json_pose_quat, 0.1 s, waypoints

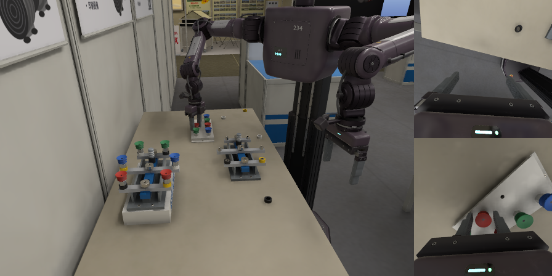R 303 -383 40, 0 0 -100, -98 -20 0, 46. L 436 382 191, 0 0 -100, -52 -86 0, 110. Base. Camera 1149 624 609, -61 -66 -44, -73 68 -2
{"right": {"position": [0.303, -0.383, 0.040], "rotation": [0.002, -0.776, 0.630, 0.001], "gripper": 0.046}, "left": {"position": [0.436, 0.382, 0.191], "rotation": [0.000, -0.963, 0.269, 0.000], "gripper": 0.110}, "base": [0.000, 0.000, 0.000]}

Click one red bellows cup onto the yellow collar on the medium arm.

{"right": {"position": [0.303, -0.382, 0.041], "rotation": [-0.001, -0.775, 0.632, 0.000], "gripper": 0.006}, "left": {"position": [0.436, 0.383, 0.190]}}
